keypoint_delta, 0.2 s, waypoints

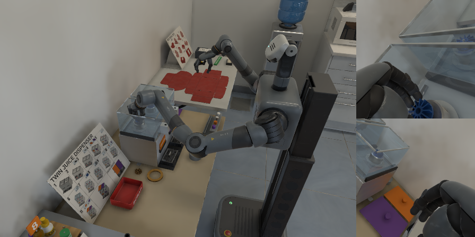R 163 739 1528, -8 100 0, -99 -8 6, 48, tips 17 14 124, 27 79 125, 6 79 125, -13 40 67. L -212 850 1169, -1 100 6, 69 4 -73, 33, tips 17 -21 123, 26 -70 125, 6 -70 125, -14 -43 56. Base. Camera 1115, 0 59 81, 100 -1 0

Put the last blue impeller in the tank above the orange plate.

R500500500505500500496500500t500499500i500500500m500500500r500500500 L500508500489500511510501489t501490498i500506499m500504499r500500500
